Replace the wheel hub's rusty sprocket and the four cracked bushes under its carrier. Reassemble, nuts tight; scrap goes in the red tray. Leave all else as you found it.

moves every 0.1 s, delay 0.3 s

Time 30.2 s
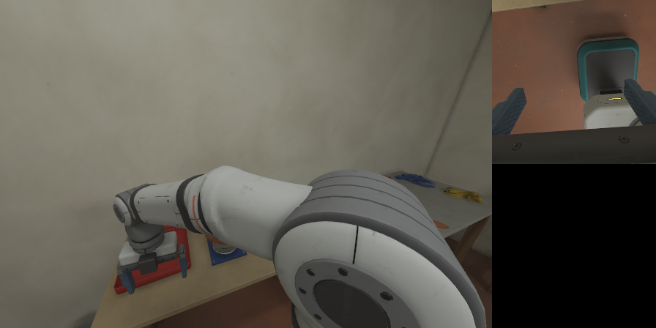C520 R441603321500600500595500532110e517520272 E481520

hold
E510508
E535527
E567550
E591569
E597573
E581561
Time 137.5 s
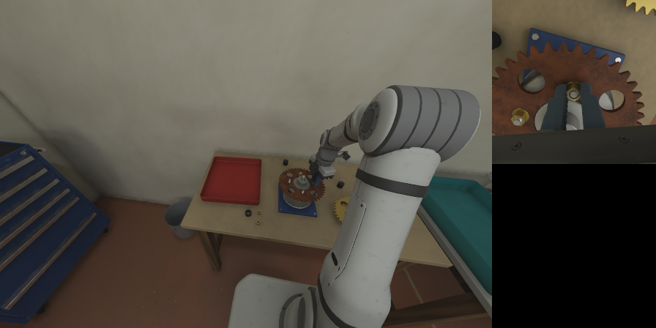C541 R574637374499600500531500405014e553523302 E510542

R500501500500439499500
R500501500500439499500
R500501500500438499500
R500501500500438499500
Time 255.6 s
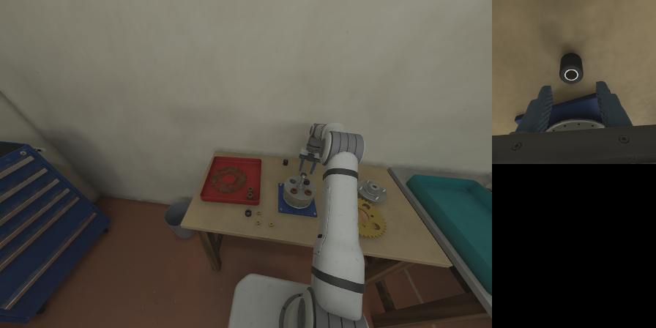C541 R579656412492598480592500461048e563564342 E510542

R499504502507492498500
hold
R500500500501499500500
hold
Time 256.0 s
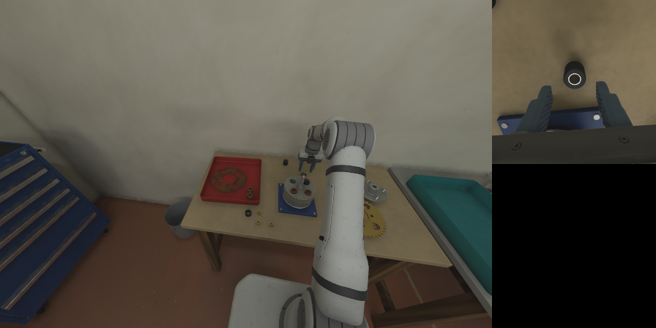C541 R579655413499600497598500482048e560553335 E510542

R500500500
R500502500
R501510500
R501519500
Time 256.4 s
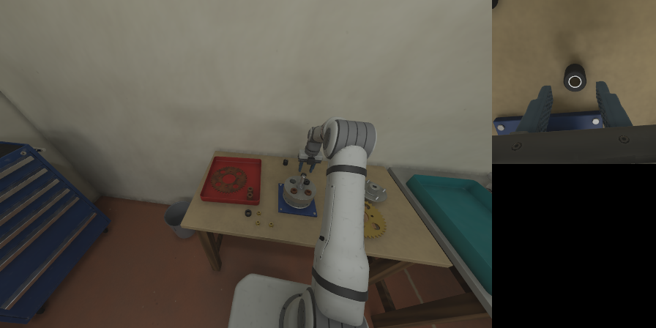C541 R579656413500600500599500485048e559552335 E510542

R501521500
R500516499
R500508499
hold
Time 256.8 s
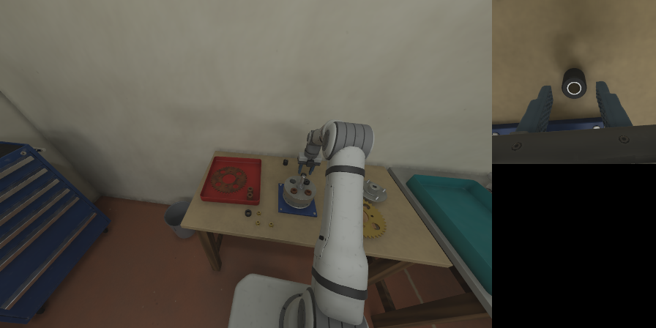C541 R579662413500600500599500485048e560554336 E510542

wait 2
R500500500500500500460
R500500500500500500460
R500500500500500500460
R500499500500500500460
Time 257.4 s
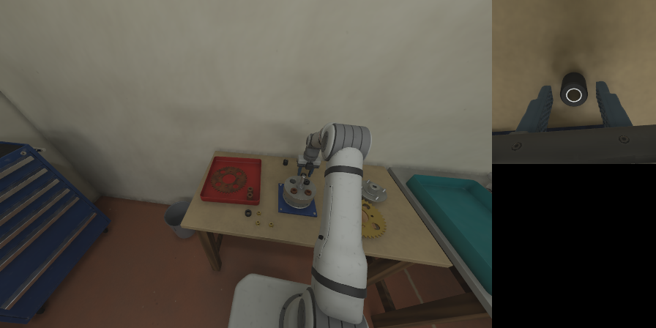C541 R579665413500600500599500485048e560556337 E510542

R500499500500500500466
hold
hold
hold
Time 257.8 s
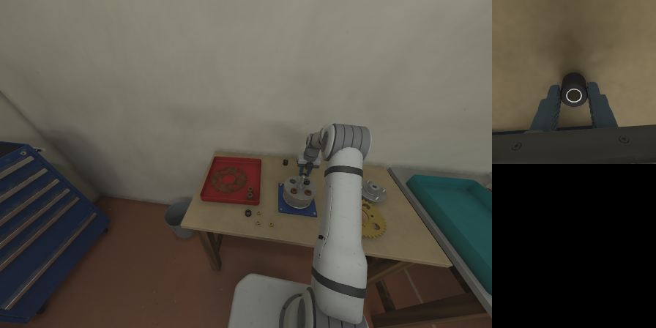C541 R579665413500600500599500485029e560556337 E510542

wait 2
R500490500
R499478499500498500500
R497465496500496500500
R494457492500495500500
R488455486500494500500
R481459479500493500500
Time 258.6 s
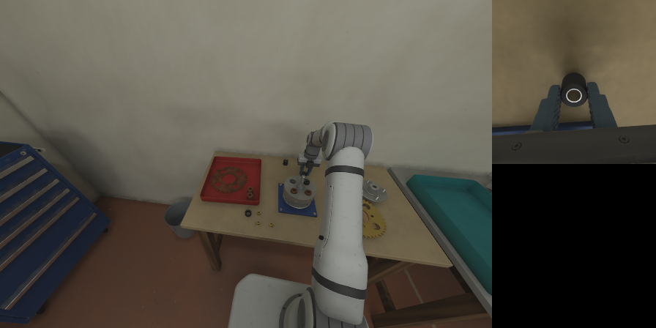C541 R579661413500600500599500486028e560554336 E510542

R475467472500493500500
R471475467499494500500
R468482464499494500500
R467488464500494500500
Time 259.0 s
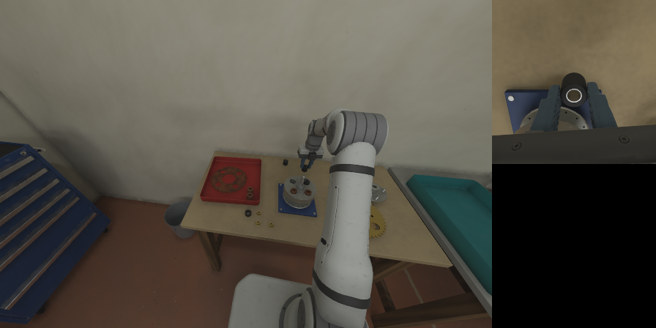C541 R574643408500600500600500495028e556542326 E510542

R471494467500494500500
R477501473499495500500
R486509484499497501500
R494514493500498501500
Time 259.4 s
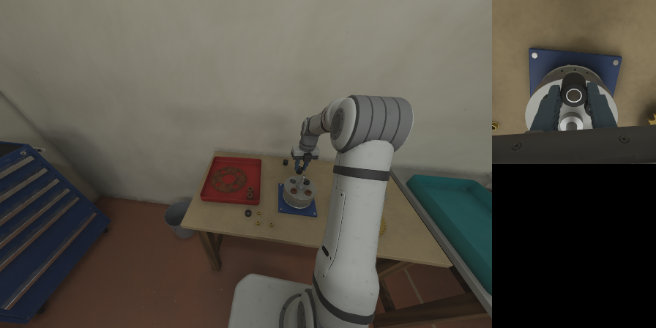C541 R561635393500600501600500504028e548529313 E510542

R498510498
hold
hold
hold
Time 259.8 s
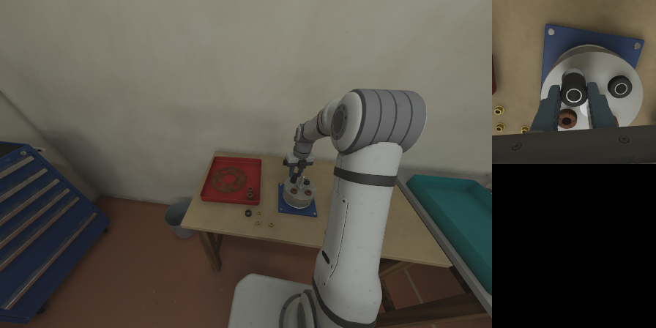C541 R554637385500600500600500510028e546526309 E510542

hold
hold
R501501500
R501503500
R500505500
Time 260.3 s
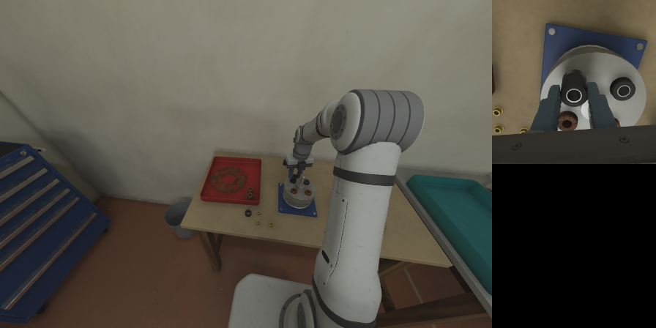C541 R554638385500600500599500510028e546526309 E510542

R500506500
R500508500
R500510500
R500513499
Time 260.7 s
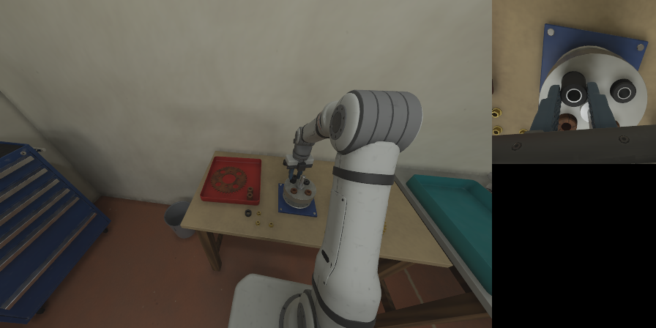C541 R554640385500600500600500510028e546527310 E510542

R500516499
R500517500
R500516500
R500510500
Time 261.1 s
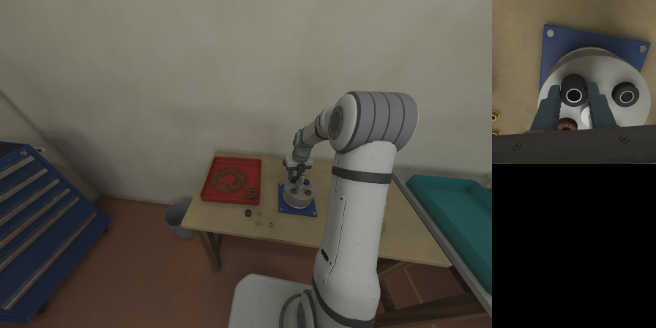C541 R554642385500600501599500510028e546528311 E510542

R500504499
R500503499
hold
hold
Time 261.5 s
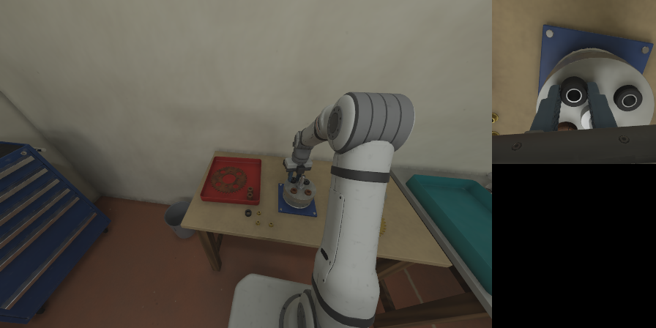C541 R554644385500600501599500510028e546528312 E510542

R500500500500500500500
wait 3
R500500500500500500510
R500500500500500500507
hold
hold
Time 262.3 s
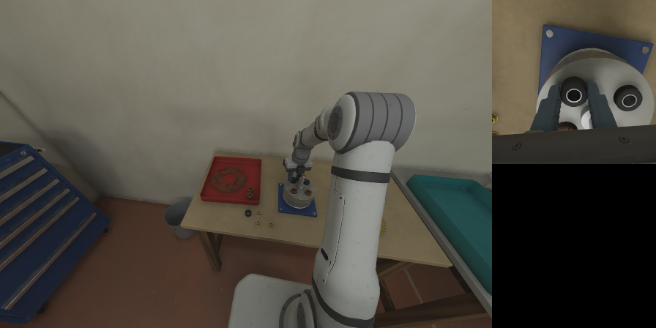C541 R554644385500600501599500510028e546528312 E510542

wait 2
R500496500
R500493499499500499500
R500491499
R500491500
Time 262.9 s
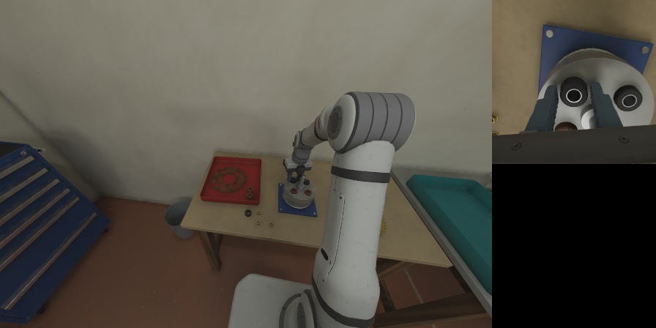C541 R554644385500600501599500510035e546528312 E510542

hold
R500498500
hold
hold
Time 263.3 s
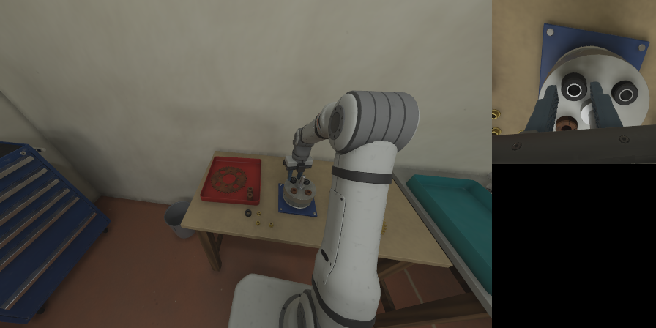C541 R554641385500600500599500510035e546527310 E510542

R500500500500500500475
hold
hold
hold
hold
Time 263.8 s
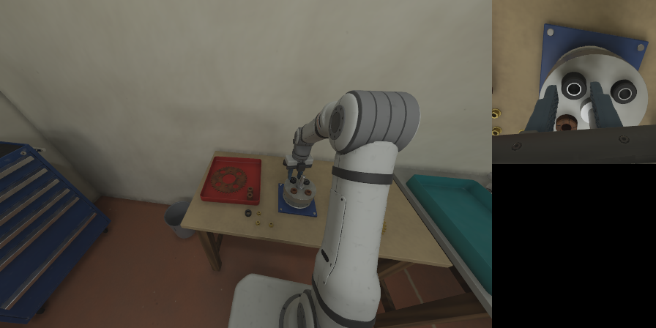C541 R554640385500600500599500510033e546527310 E510542

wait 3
R500501500
R500503500
R500504499
R500505499
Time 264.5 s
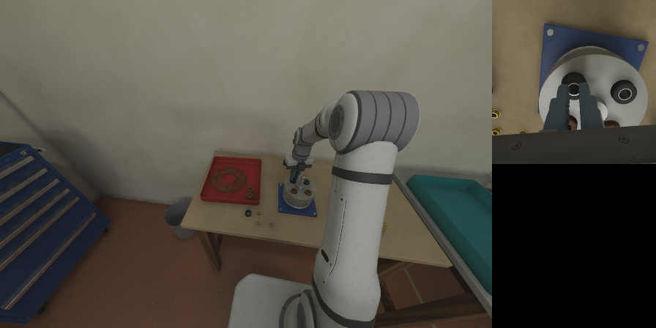C541 R554640385500600500599500510010e546527310 E510542

R500506500
R500508500
R500510500
R500513500
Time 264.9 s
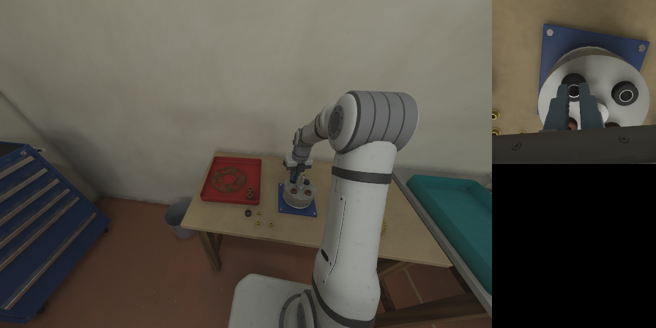C541 R554641385500600500599500510010e546527311 E510542

R500515500
R500516500
R500516500
R500516500
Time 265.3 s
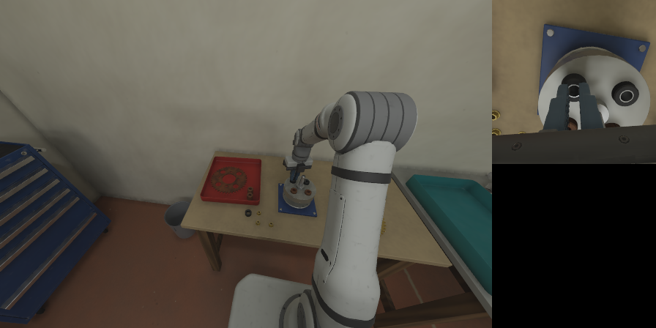C541 R554642386500600501599500510011e546528312 E510542

R500519500
R500501502
R500501501
hold
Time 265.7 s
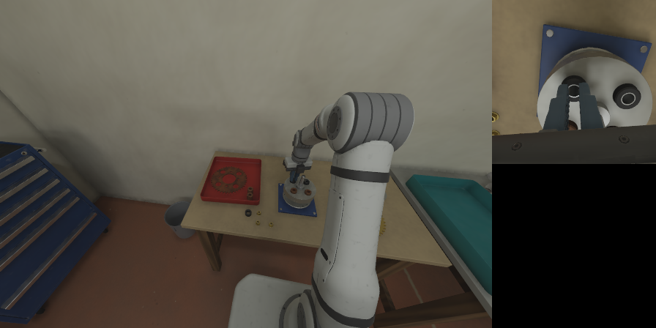C541 R554643386500600501599500510011e546528313 E510542

hold
hold
hold
R500500499500500500532
